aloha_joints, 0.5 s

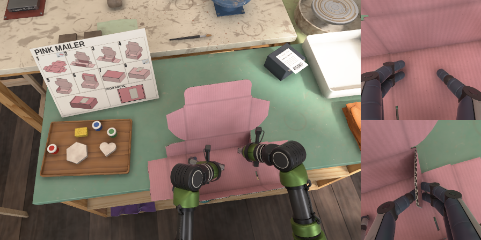R joints -10 13 106 27 -86 109, 604 -108 903, 36 -13 -93, -21 -98 6, 0, tips 0 -7 144, 12 6 146, -12 7 147. L joints -10 9 106 37 -89 85, 586 67 883, 48 -4 -88, -21 -98 -7, 60, tips 0 39 146, 12 -38 147, -12 -38 146. Torso joints 597. Base. Camera 318 165 1828, 44 -3 -90, -12 -99 -3
[-0.179, 0.153, 1.849, 0.654, -1.555, 1.489, 0.48, 0.000, 0.039, 0.146, 0.012, -0.038, 0.147, -0.012, -0.038, 0.146, -0.169, 0.220, 1.855, 0.471, -1.503, 1.907, 0.00, 0.000, -0.007, 0.144, 0.012, 0.006, 0.146, -0.012, 0.007, 0.147, 0.597, 0.000, 0.000, 0.000]

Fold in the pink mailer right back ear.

[-0.181, 0.147, 1.820, 0.647, -1.541, 1.483, 0.48, 0.000, 0.040, 0.146, 0.012, -0.038, 0.147, -0.012, -0.037, 0.148, -0.408, 0.079, 1.874, -0.086, -1.035, 2.308, 0.00, 0.000, 0.020, 0.126, 0.012, -0.017, 0.134, -0.012, -0.018, 0.133, 0.596, 0.000, 0.000, 0.000]
